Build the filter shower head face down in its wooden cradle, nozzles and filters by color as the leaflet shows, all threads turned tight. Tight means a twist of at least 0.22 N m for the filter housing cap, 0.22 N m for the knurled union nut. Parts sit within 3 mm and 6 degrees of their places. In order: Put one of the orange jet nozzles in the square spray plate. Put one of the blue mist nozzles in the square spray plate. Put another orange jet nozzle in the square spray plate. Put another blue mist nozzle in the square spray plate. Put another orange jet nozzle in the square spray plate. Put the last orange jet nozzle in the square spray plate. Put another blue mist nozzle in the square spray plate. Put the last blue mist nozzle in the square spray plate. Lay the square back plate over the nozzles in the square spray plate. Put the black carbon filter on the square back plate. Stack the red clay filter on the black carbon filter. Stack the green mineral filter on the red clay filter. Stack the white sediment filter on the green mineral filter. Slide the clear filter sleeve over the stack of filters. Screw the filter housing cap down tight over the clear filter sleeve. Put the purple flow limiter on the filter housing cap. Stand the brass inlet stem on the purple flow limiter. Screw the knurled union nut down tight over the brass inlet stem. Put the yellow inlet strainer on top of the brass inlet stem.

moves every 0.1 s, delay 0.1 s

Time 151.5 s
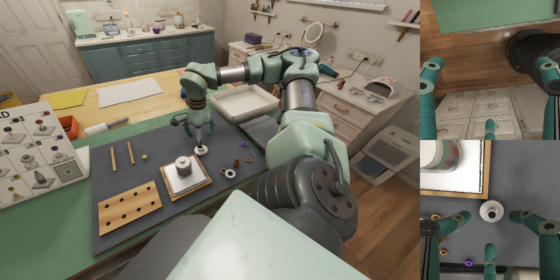C545 R495614363500600500493500600065t500459646i535520646m465520646e564544359 L383574213500600500563500578142t500582647i571459647m429459647e406502147 E449545

R502512501500492500500
hold
hold
hold
hold
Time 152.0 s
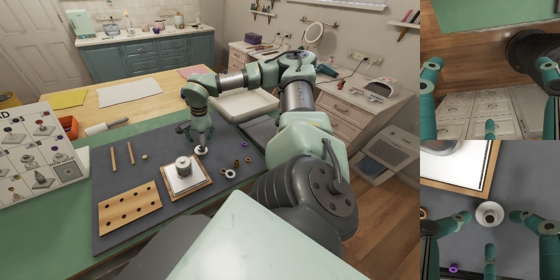C545 R495621365500600500480500598065t500459646i535520646m465520646e564546360 L383574213500600500563500578142t500582647i571459647m429459647e406502147 E449545

R500509498t500508500i493496500m507496500
R500518498t500512500i490494500m510494500
R500521498t500512500i490494500m510494500
R500516498t500501500i498499500m502499500
R501509499t500505499i493496498m507496498
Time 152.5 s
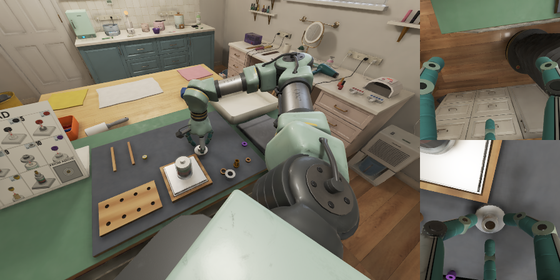C545 R495626364501600500480500598044t500471646i526515646m473515647e563547360 L383574213500600500563500578142t500582647i571459647m429459647e406502147 E449545

R501503499t500501500i499500500m501500500
Rt500506498i494497498m506496498
Rt500502501i499500501m501500501
Rt500502499i497498499m503498499
Rt500499501i501500501m500500501
R500499499t500505498i494496498m507496498
Rt500503501i498499501m502499501
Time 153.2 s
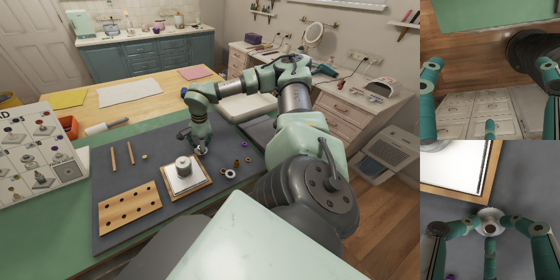C545 R495628364500600500480500598035t500474646i522513645m478513646e563548360 L383574213500600500563500578142t500582647i571459647m429459647e406502147 E449545

R500500499i498499501m503499501
Rt500502501i499499501m502499501
Rt500504501i497498501m503498501
Rt500505500i496498500m504497500
Rt500505500i496498500m500499500
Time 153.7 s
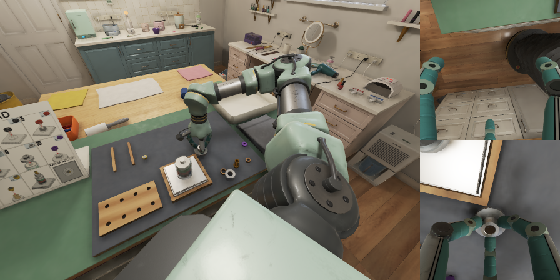C545 R495628364500600500480500598026t500479647i519511646m482511647e562548360 L383574213500600500563500578142t500582647i571459647m429459647e406502147 E449545

Rt500506497i493496496m508496496
Rt500515492i482489489m519489488
Rt500521488i474485483m527484482
R501497499t500517492i479488488m522487487
R501494499t500516492i480488488
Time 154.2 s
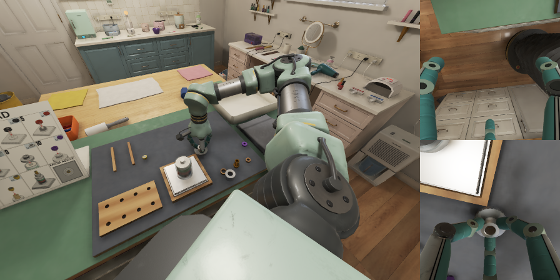C545 R495628364500600500480500598021t500482646i516510646m484509646e562548360 L383574213500600500563500578142t500582647i571459647m429459647e406502147 E449545

R501486498500496501500
R500475497500490501500m522489487
R499466495500483500500
R497460493500479500500t500517491i480486487m523488486
R496459489500477500500t500519490i477485485m526486484
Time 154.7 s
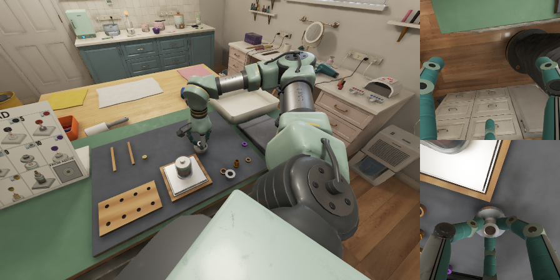C545 R495620364500600500468500595021t500482646i516510646m484509646e564546360 L383574213500600500563500578142t500582647i571459647m429459647e406502147 E449545

R494460485500477500500t500522488i474484482m528485481
R493464480500476500500t500523487i473483480m529484479
R491467476500477500500m529484480
R489472472500477500500i473483481e485481501
R488476469500477500500e482480501
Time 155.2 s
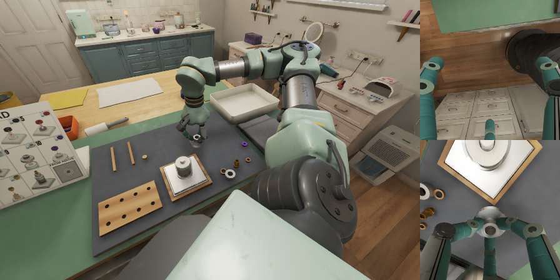C545 R492606357500600500439500579021t500482646i516510645m484509646e563540359 L383574213500600500563500578142t500582647i571459647m429459647e406502147 E449545

R487481465500477500500
R486484464500477500500
R485486463500477500500
R485488463500476500500
R486493463500477500500
